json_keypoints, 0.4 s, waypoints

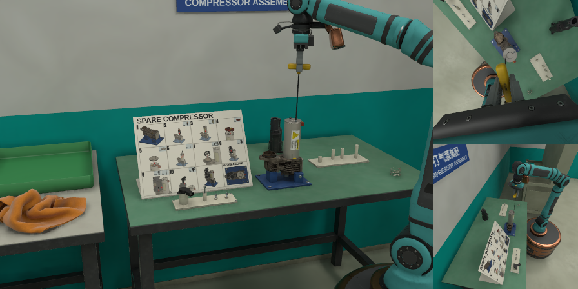R 502 192 1185, -1 0 -100, 83 -56 0, 17. Camera -814 1163 1444, 85 -42 -32, -44 -90 0
{"arm": {"points": [502.2, 192.8, 1304.6, 486.1, 202.9, 1184.6, 517.0, 182.0, 1184.5]}}

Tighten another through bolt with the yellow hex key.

{"arm": {"points": [502.7, 193.4, 1310.6, 492.9, 197.5, 1190.7, 510.9, 188.1, 1190.6]}}
